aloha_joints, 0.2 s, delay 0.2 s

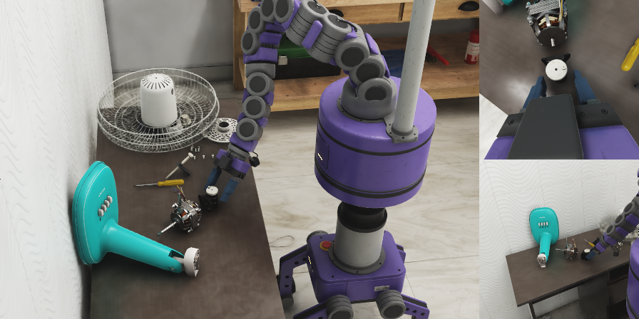R joints 5 22 32 34 -41 -10 -70, 488 60 40, 52 43 -74, 64 -77 0, 56. Torso joints 128. Base. Camera 626 1702 1500, -10 -77 -63, -99 12 0
[0.092, 0.380, 0.567, 0.592, -0.720, -0.167, -1.218, 0.60, 0.128, 0.000, 0.000, 0.000]

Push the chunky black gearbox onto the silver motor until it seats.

[0.127, 0.397, 0.601, 0.591, -0.902, -0.167, -1.165, 0.60, 0.129, 0.000, 0.000, 0.000]
